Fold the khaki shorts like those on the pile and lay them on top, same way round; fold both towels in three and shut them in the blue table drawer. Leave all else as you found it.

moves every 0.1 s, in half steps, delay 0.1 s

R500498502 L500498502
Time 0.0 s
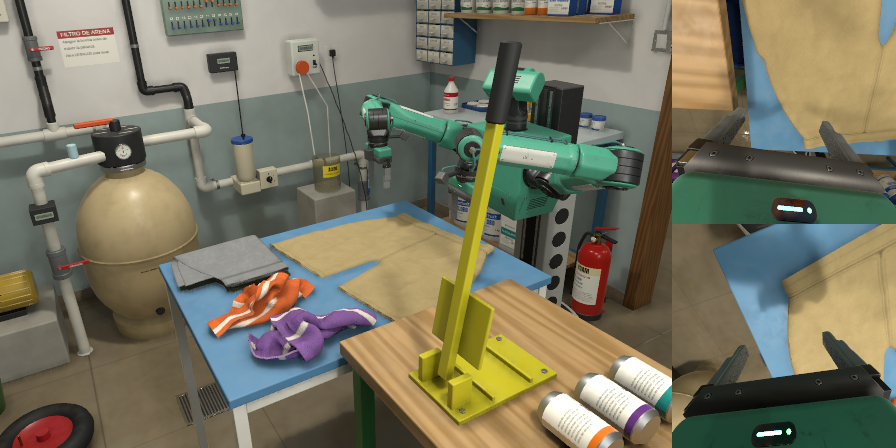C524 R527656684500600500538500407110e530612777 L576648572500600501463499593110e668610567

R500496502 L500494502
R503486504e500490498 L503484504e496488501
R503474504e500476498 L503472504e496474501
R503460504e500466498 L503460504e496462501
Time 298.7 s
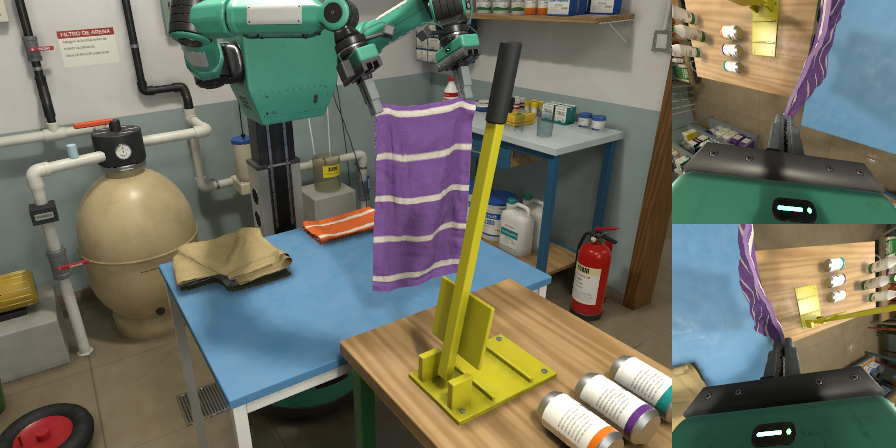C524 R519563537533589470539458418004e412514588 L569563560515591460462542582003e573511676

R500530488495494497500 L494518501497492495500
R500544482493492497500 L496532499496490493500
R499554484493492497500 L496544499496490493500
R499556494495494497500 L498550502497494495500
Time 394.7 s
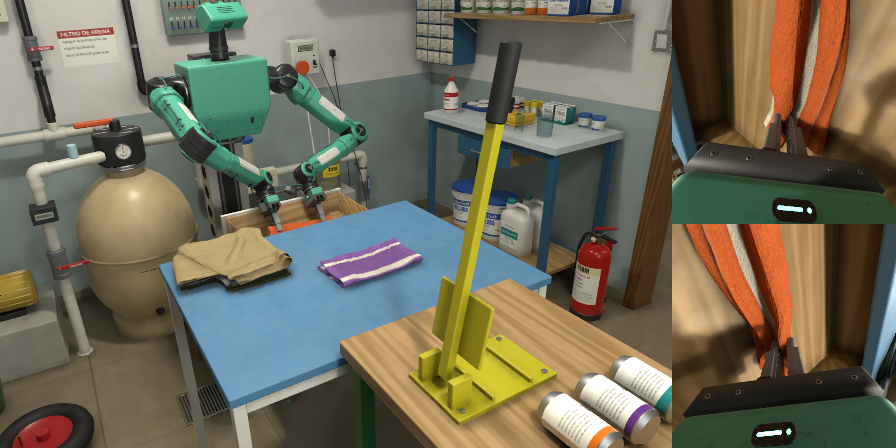C524 R435711713534573441536432437009e377615682 L474714735532576444462565566008e508654841

R509512482 L510500478489504494500
R506508489495502497500 L505500487491502496500
R501504494 L503498493495500497500
hold
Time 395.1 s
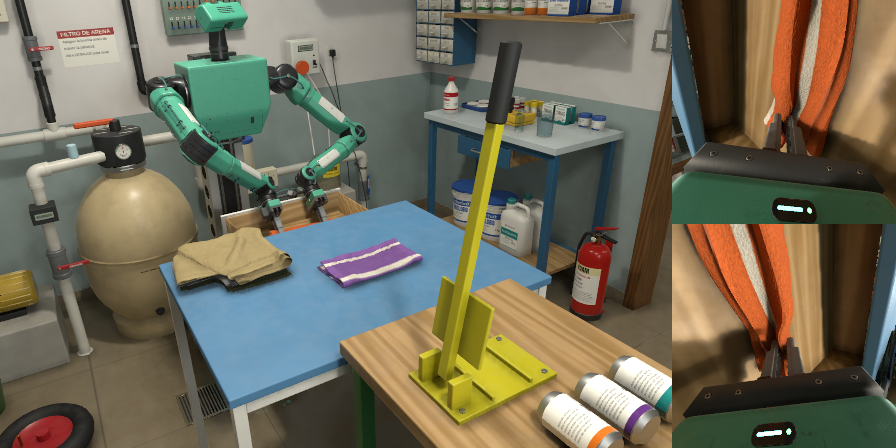C524 R437714709534571438534429438009e378617683 L476714731533571438466571562008e508655841

hold
hold
R495500505502500502500 L495498507502500502500
R492500512507500505500 L493498514507500503500e509492494
R488500521511500506500 L488498519511500504500
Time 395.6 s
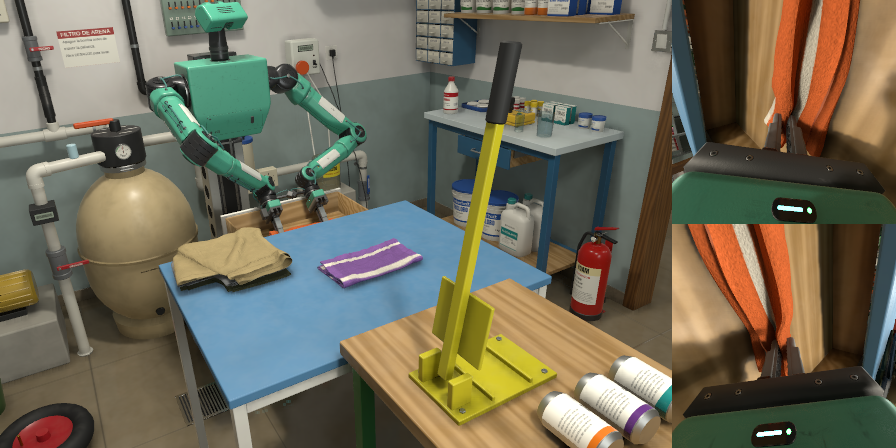C524 R436714710534571439534430437009e377617683 L476714731533572439466570563008e509654840

R485500526514500507500 L484498524514500507500
R485498526516500507500 L485500526516500509500
R486498523518500509500 L487500525518500509500
R486500521518500511500 L486500521518500509500
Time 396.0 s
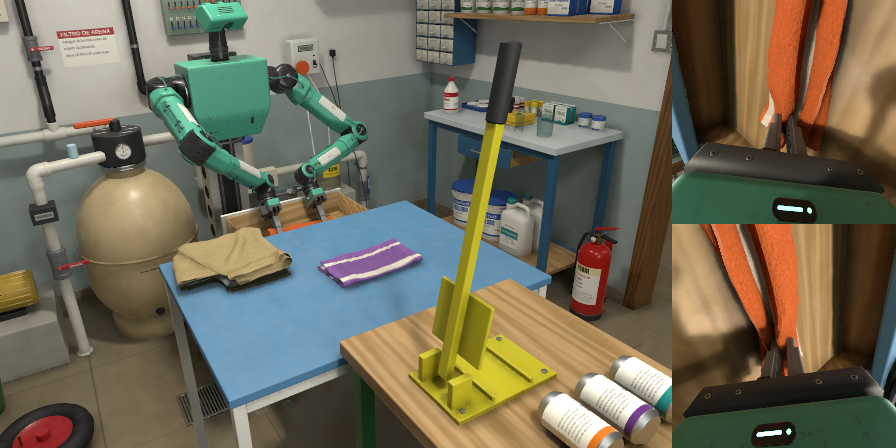C524 R434714714530578445537437432009e376616682 L474714735530578445463562569008e510653840

R488500523520500510500 L486500521518500511500
R486502523520500510500 L488500521520500510500
R486502521520500510500 L488500521520500510500
R488500521520500510500e492486491 L486500521520498510500
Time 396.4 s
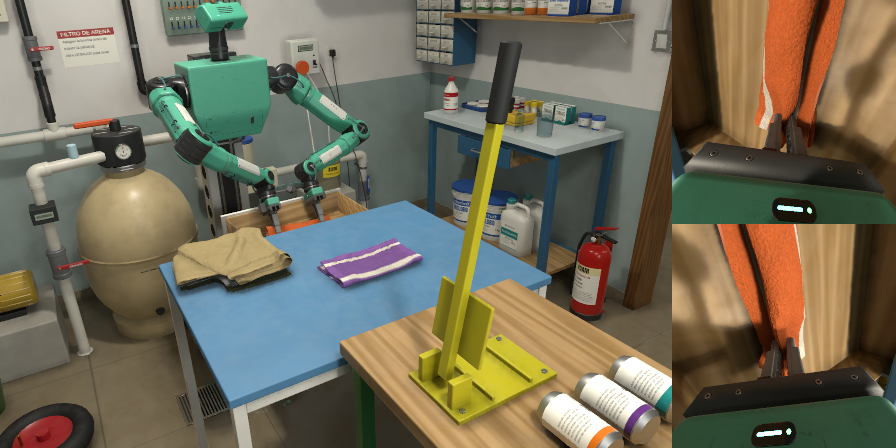C524 R431714719523588458542452423009e373614679 L471714741523588458459548578008e512651838

R488500519520500510500 L486500521520498510500
R488500519520500510500 L488500519519500512500
R488500519520500510500 L489500518519500512500
R488500519521500512500 L489500518520500510500
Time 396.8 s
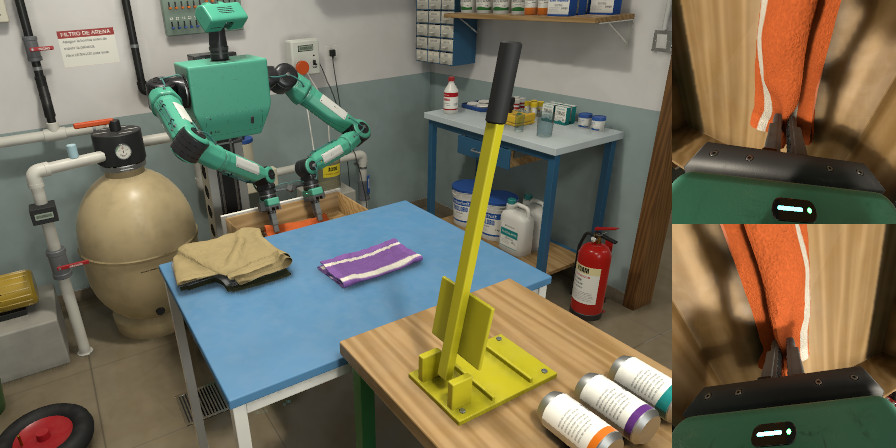C524 R429715723517594470545465418009e371612678 L469715744516594470455534583008e512650837

R489502518518500511500 L488500519520500510500
R491500514516500507500 L489500515516500509500
R492500512511500506500 L494500511511500506500
hold
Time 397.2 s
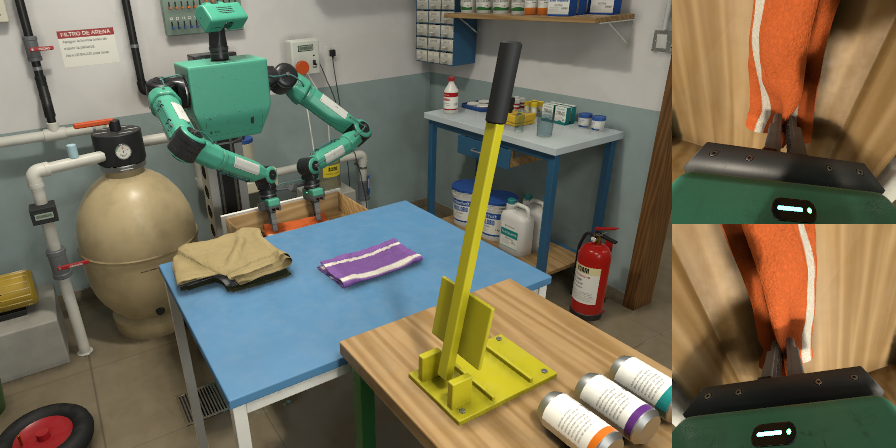C524 R427715727510598484547481414008e369612677 L467715748509598484453519586008e513650834

L498498502
hold
hold
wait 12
R500498498504500501500 L500500498504498501500
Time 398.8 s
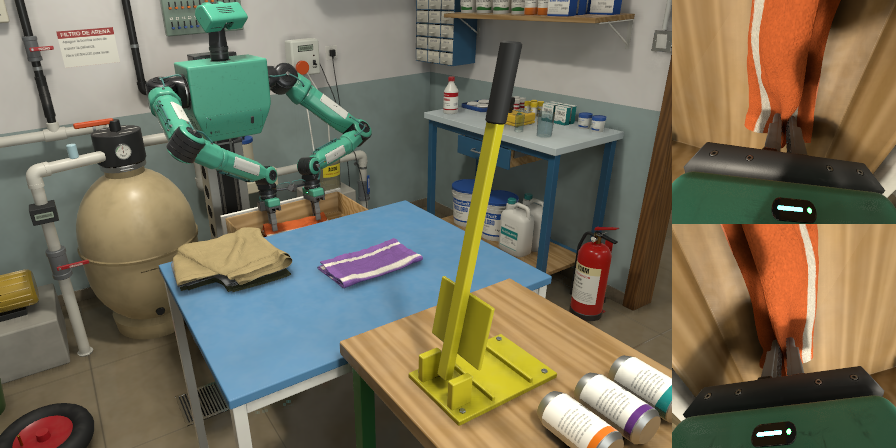C524 R427715727509598485547482414008e369612677 L467715748508598485453517587008e513650834

R503500493507500505500 L501500494507498503500
R504502489511500506500 L504502489511500506500
R503504487514500507500 L503504487514500507500
R504510489516500507500 L504508489514500507500
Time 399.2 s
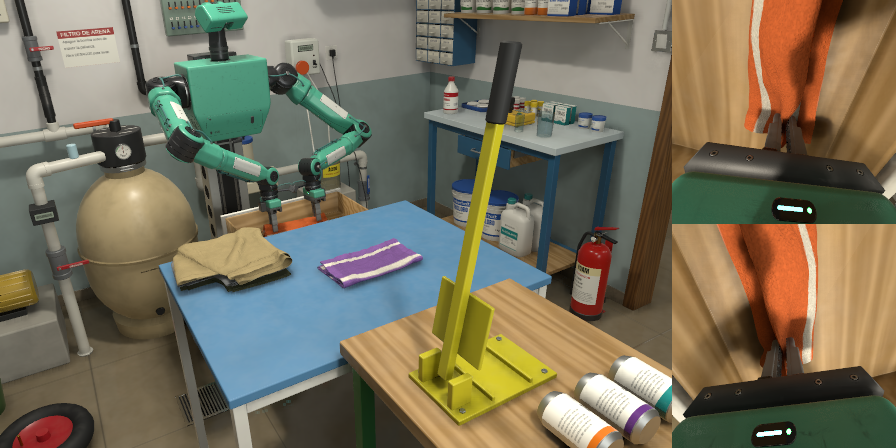C524 R428715726506599489547488413008e368611676 L467715747506599489453512587008e513650831

R503512493514500507500 L503510493514500507500
R500512498511500506500e500500500 L502508498511500506500
R498510498e502502502 L500506498507500503500
R498512498502500502500 L500504500502500502500
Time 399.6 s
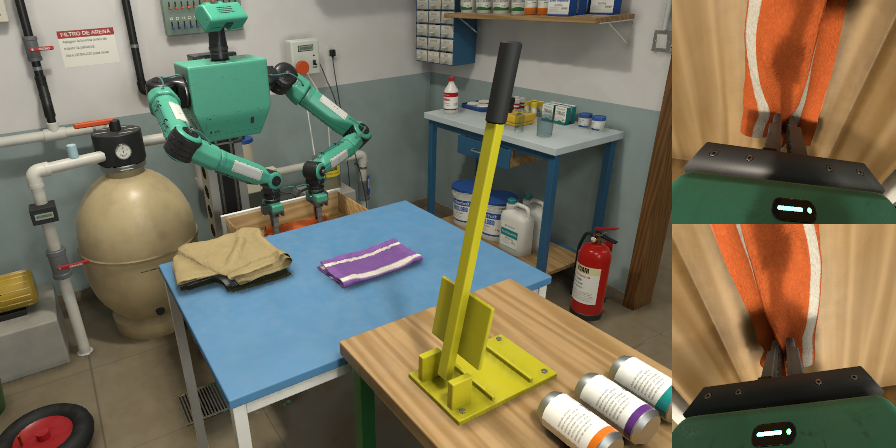C524 R429717724501600500548499412008e367611676 L468717745501600500452501588008e513651826

R496512499 L498504500
L498504500
R492506502
hold
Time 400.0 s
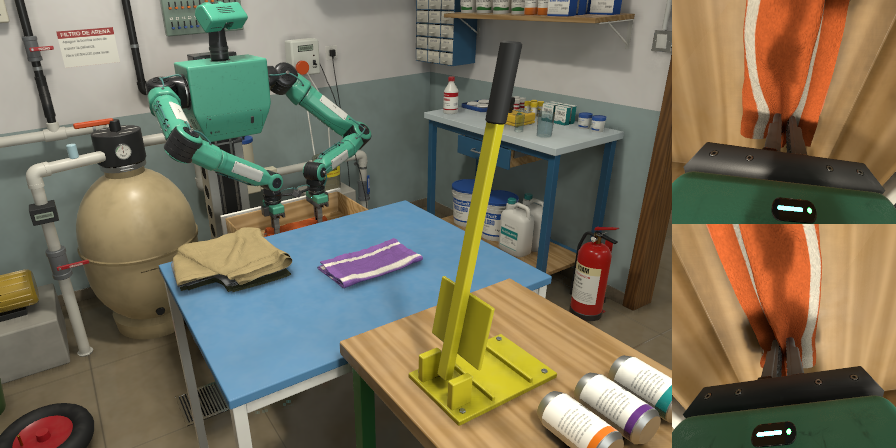C524 R429718724501600500548500412008e367611676 L468718745500600500452500588008e512651826

hold
hold
R494504501500500502504 L498502500500500500504
hold
R494504501500500500510 L498502502500500500510
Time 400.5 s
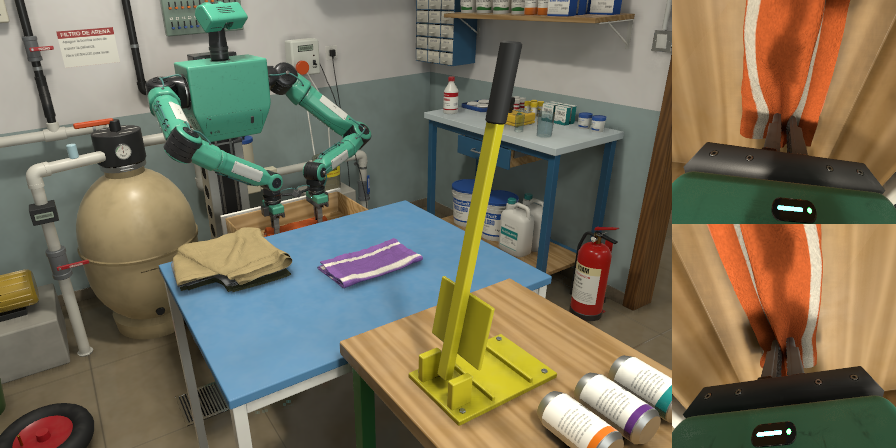C524 R429718724500600500548500412009e367611676 L468718745500600500452500588009e512651826

hold
R496502501498500500491 L498500502500500498491
hold
hold
